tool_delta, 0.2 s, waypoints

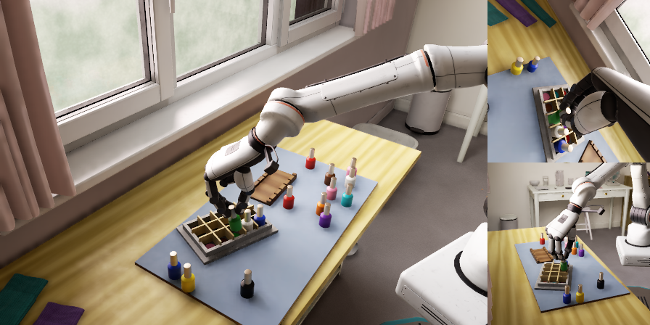R -2 664 829, 13 99 8, -97 11 20, 4, tips 21 53 176, 34 80 178, 9 78 178, -14 61 79, -31 59 72. Camera 782, 2 54 84, 100 -3 0

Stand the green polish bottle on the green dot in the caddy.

R500500500500500500496t502509498i498491497m500499500r500501499l501499500
